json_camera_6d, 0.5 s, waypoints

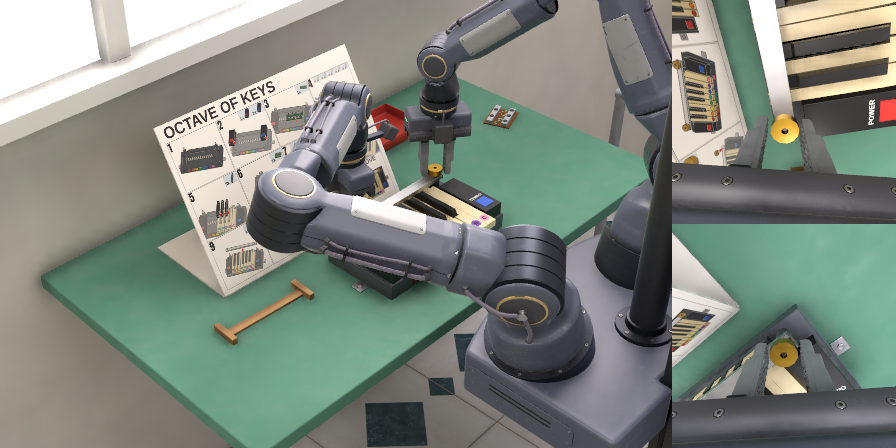R 180 -103 1918, 1 80 59, 99 -11 13, 31. L 18 -8 1794, 2 81 59, 49 51 -71, 31. Base. Camera 1132, -2 -81 -59
{"right": {"position": [0.180, -0.103, 1.918], "rotation": [-0.168, -0.584, 0.794, 0.986, -0.110, 0.128], "gripper": 0.031}, "left": {"position": [0.018, -0.008, 1.794], "rotation": [0.871, -0.301, 0.389, 0.492, 0.505, -0.709], "gripper": 0.031}, "base": [0.000, 0.000, 0.000]}

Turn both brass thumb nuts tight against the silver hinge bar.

{"right": {"position": [0.180, -0.103, 1.918], "rotation": [-0.962, -0.148, 0.229, 0.271, -0.575, 0.772], "gripper": 0.031}, "left": {"position": [0.018, -0.008, 1.794], "rotation": [-0.071, -0.585, 0.808, 0.997, -0.057, 0.046], "gripper": 0.031}, "base": [0.000, 0.000, 0.000]}
